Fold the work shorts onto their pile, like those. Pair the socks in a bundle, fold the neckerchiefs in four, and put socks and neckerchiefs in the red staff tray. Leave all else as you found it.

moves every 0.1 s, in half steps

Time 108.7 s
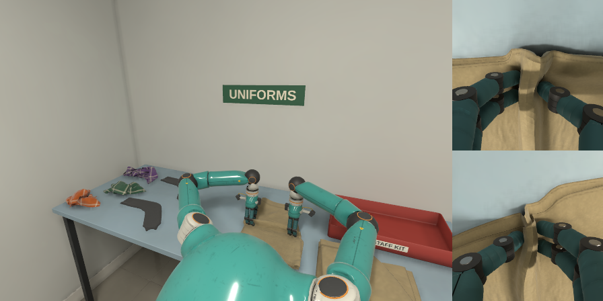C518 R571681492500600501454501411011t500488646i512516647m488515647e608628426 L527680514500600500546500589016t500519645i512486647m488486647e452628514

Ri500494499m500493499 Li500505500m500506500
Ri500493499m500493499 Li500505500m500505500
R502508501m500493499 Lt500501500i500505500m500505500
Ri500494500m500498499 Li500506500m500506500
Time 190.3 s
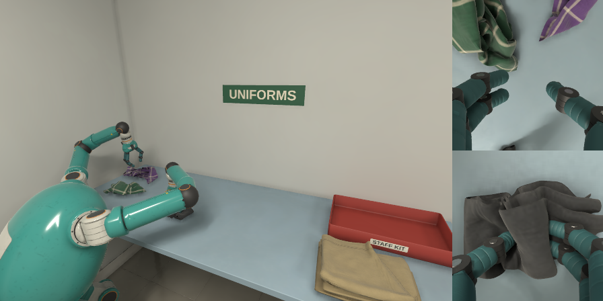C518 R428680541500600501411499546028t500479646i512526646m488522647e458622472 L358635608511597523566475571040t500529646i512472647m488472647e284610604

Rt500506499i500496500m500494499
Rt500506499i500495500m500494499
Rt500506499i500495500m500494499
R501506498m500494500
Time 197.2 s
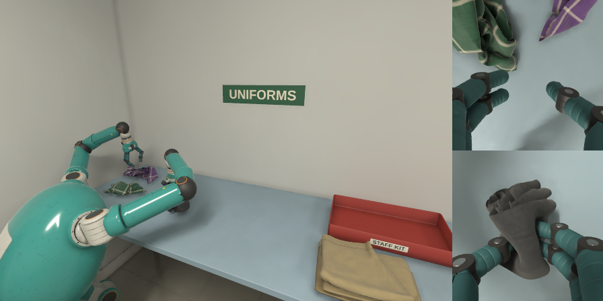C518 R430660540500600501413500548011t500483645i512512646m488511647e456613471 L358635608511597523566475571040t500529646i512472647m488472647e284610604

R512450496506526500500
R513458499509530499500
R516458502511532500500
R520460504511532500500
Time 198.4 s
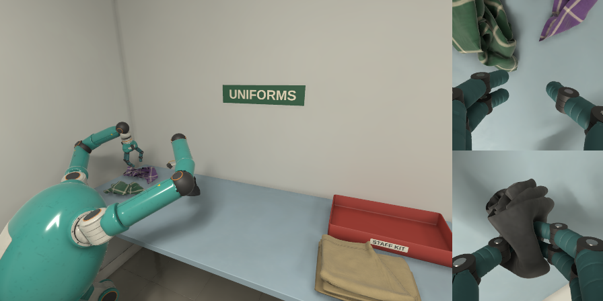C518 R446639544508598519462485591010t500484645i512512645m488511647e456603462 L358635608511597523566475571040t500529646i512472647m488472647e284610604

R532494511509526499500
R525498508507518498500
R519500505504512500500
R509500504503508499500
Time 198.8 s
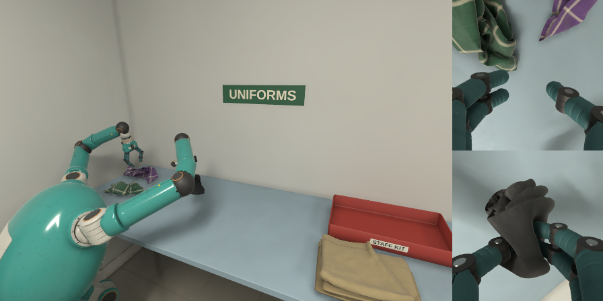C518 R452638546511597523475481595010t500484645i512512645m488511647e456603462 L358635608511597523566475571040t500529646i512472647m488472647e284610604

hold
R500498500
hold
hold
hold
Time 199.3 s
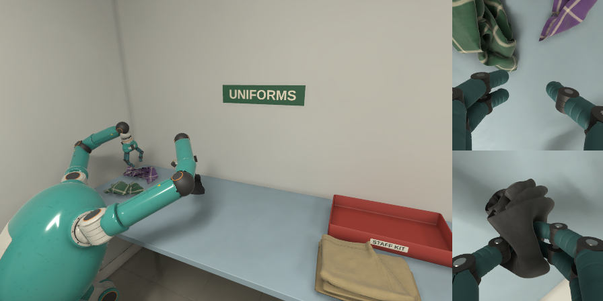C518 R452638546512597523477480595010t500484645i512512645m488511647e456603462 L358635608511597523566475571040t500529646i512472647m488472647e284610604

hold
hold
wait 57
B500498500
B501496501
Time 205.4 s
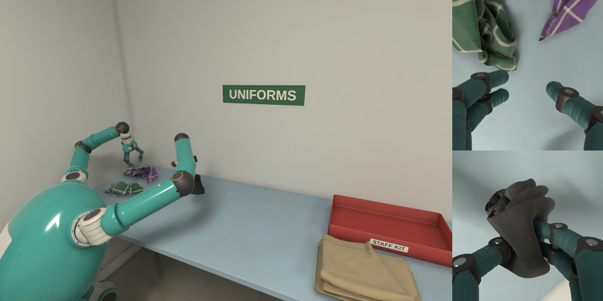C518 R452638546512597523477480595010t500484645i512512645m488511647e456603462 L358635608511597523566475571040t500529646i512472647m488472647e284610604

B501495502
B501494502
B501492502
B502490502
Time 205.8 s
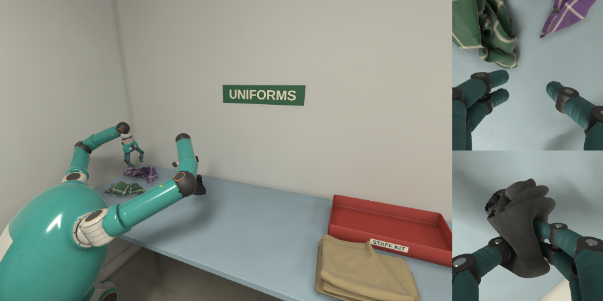C518 R454638545512597523476480595010t500484645i512512645m488511647e458603461 L359635606511597523565475571040t500529646i512472647m488472647e285610602

B502489502
B503488503
B503486504
B503485504
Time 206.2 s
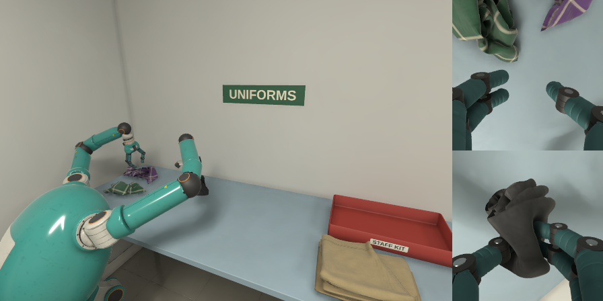C518 R458638543512597523475480595010t500484645i512512645m488511647e463603458 L363635603511597523565475572040t500529646i512472647m488472647e288610598

B503483504
B503482504
B503481505
B504480505
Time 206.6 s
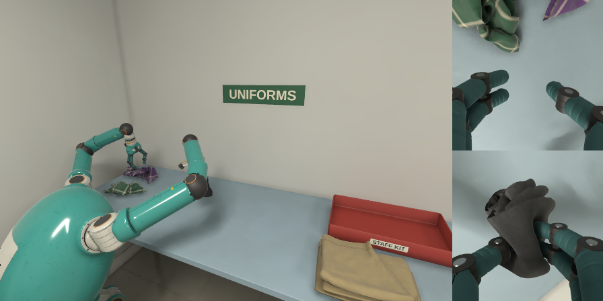C518 R463638539512597523474480594010t500484645i512512645m488511647e469603455 L367635598511597523564475573040t500529646i512472647m488472647e293610592

B504478505
B505476506
B505475506
B505475506
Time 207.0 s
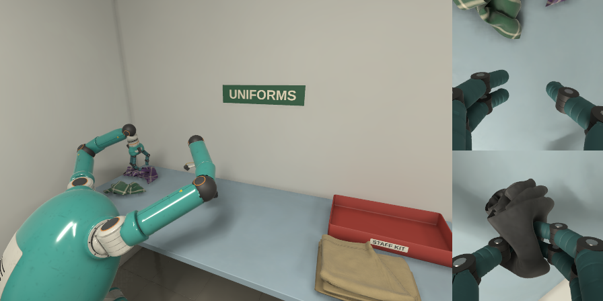C518 R471638535511597523472480594010t500484645i512512645m488511647e477603451 L373635592510597524563475574040t500529646i512472647m488472647e299610585

B505474507
B505472507
B505471507
B506470507
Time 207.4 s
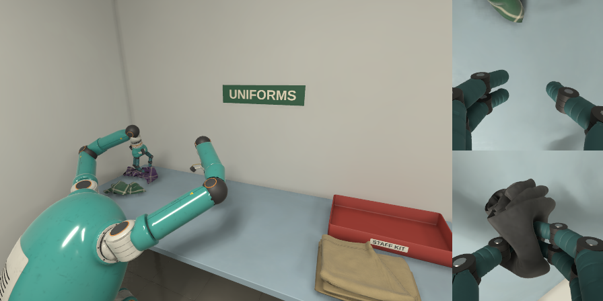C518 R479638530511597524470480593010t500484645i512512645m488511647e487603446 L380635585510597524561475575040t500529646i512472647m488472647e306610577

B506469508
B506468508
B506467509
B507466509
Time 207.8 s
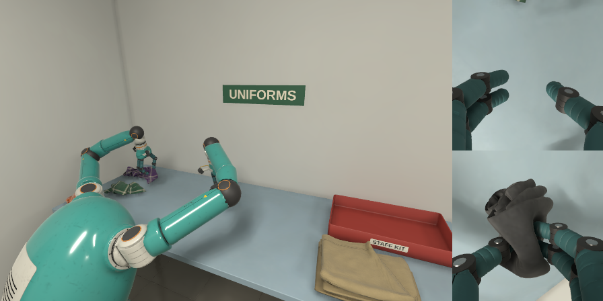C518 R488638524510597524468480593010t500484645i512512645m488511647e498603441 L388635578509597524559475577040t500529646i512472647m488472647e314610567

B507465509
B507464508
B507464509
B507463509
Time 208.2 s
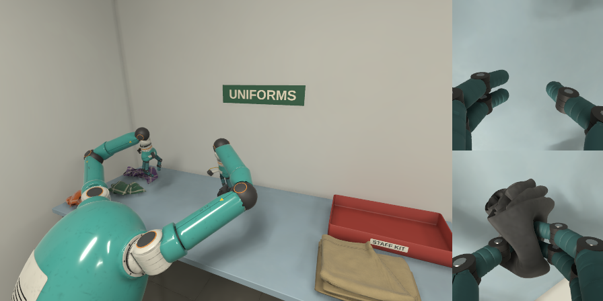C518 R498638519509597524466480592010t500484645i512512645m488511647e511603436 L396635570509597524557475578040t500529646i512472647m488472647e324610557

B507463509
B507462509
B508461510
B508461510
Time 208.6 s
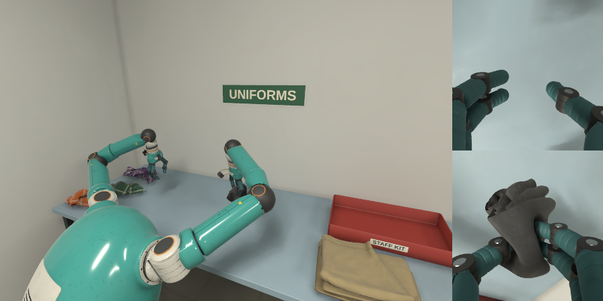C518 R511638513509597524463480591010t500484645i512512646m488511647e525603431 L408635561508597525555475580040t500529646i512472647m488472647e334610546

B508460510
B507460510
B507460510
B508459510
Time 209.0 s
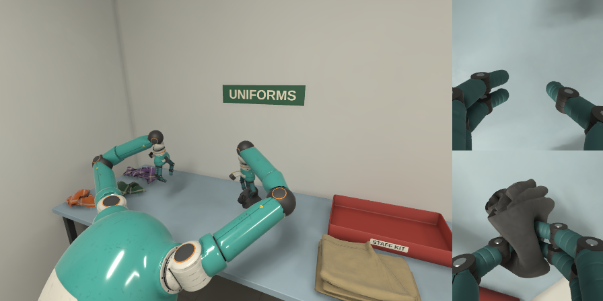C518 R523638507508597525460480590010t500484645i512512646m488511647e540603426 L419635552507597525552475582040t500529646i512472647m488472647e346610535

B508459510
B508459510
B508459510
B508459511
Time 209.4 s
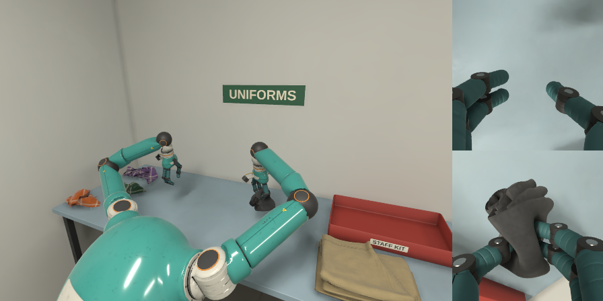C518 R535638503507597525458480588010t500484645i512512646m488511647e556603421 L429635544506597525550475583040t500529646i512472647m488472647e358610524

B508459511
B508459510
B508459510
B508459510
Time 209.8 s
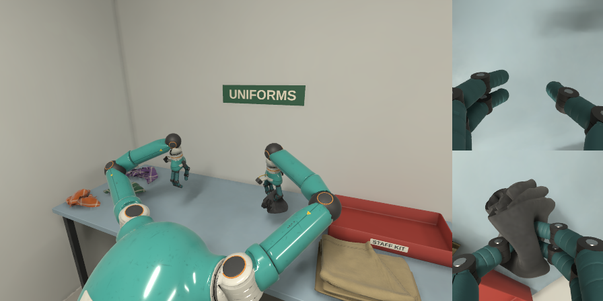C518 R549638497506597525455480587010t500484645i512512646m488511647e571603417 L442635535505597525547475585040t500529646i512472647m488472647e370610514

B508459510
B508459510
B508460510
B508460510
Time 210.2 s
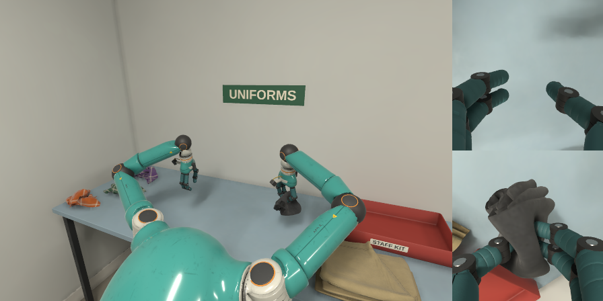C518 R561638493506597525452480586010t500484645i512512646m488511647e587603413 L453635528505597525545475586040t500529646i512472647m488472647e383610504

B507461510
B507461510
B507462510
B508462509
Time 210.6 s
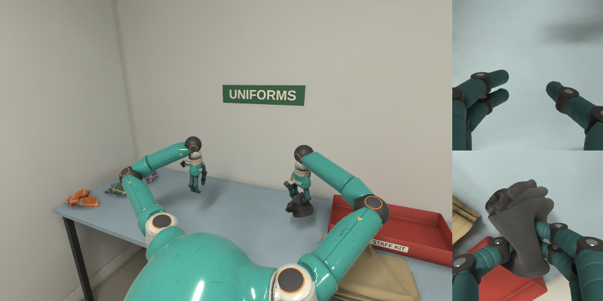C518 R573638489505597525450480584010t500484645i512512646m488511647e602603410 L465635521504597525542475587040t500529646i512472647m488472647e395610494

B508463509
B507463509
B506464509
B506465509
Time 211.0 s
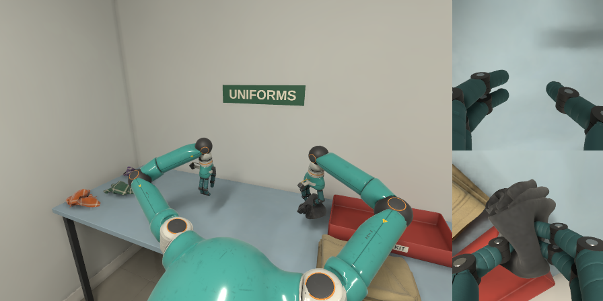C518 R587638485504597526447480583010t500484645i512512646m488511647e616603407 L477635513503597526539475589040t500529646i512472647m488472647e407610486

B507466509
B507467508
B506468508
B506468508
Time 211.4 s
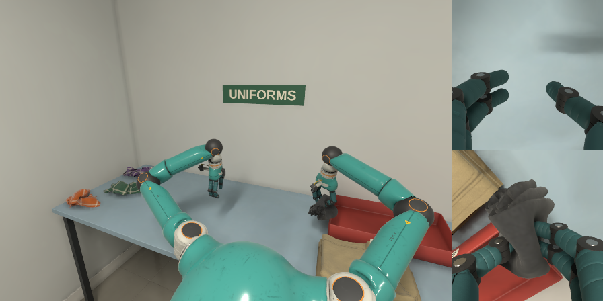C518 R598638483503597526445480581010t500484645i512512646m488511647e629603405 L487635508502597526537475590040t500529646i512472647m488472647e418610479

R498500499500498500500 B506469507
B506471507
B505472507
B505473507
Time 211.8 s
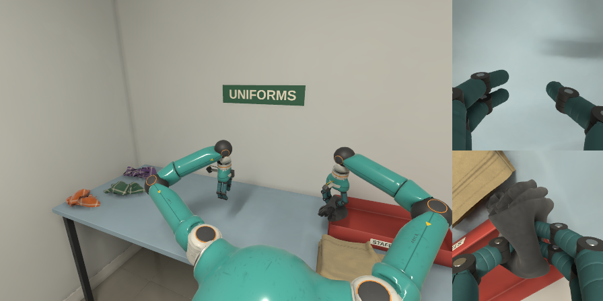C518 R607639481503597526443481580010t500484645i512512646m488511647e641603404 L497635504502597526535475590040t500529646i512472647m488472647e429610473

B505474507
B505475506
B504476506
B504478505
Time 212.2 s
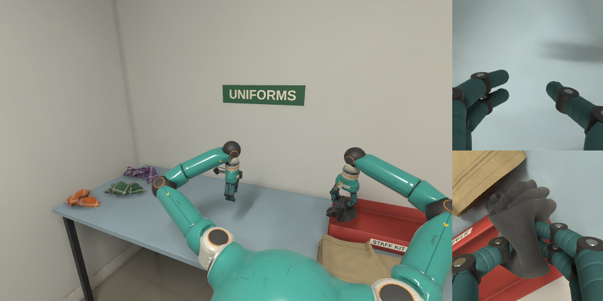C518 R616639479502597526441480579010t500484645i512512646m488511647e651603403 L504635500501597526533475591040t500529646i512472647m488472647e437610468

B504479505
B504480505
B504481505
B503483504
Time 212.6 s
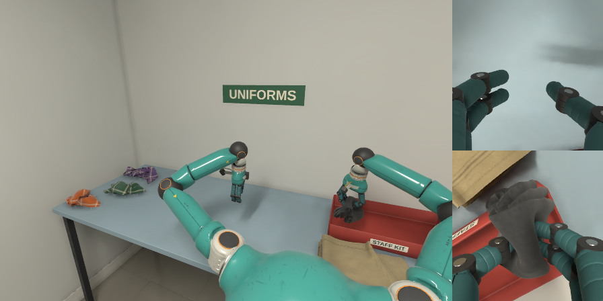C518 R622638478502597526440480578010t500484645i512512646m488511647e659603402 L511635497501597526532475591040t500529646i512472647m488472647e444610464

B503485504
B503486504
B502487503
B502488503
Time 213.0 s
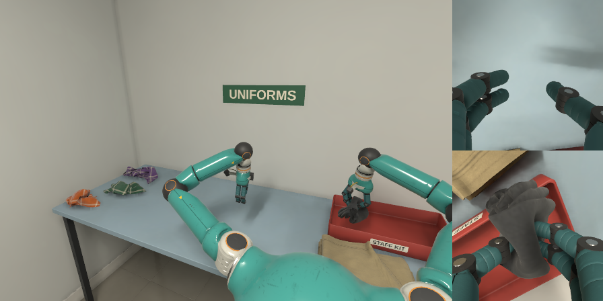C518 R627639477502597526439480577010t500484645i512512646m488511647e664603401 L515635495501597526531475592040t500529646i512472647m488472647e449610461

B502490502
B502492502
B501493502
B501494502
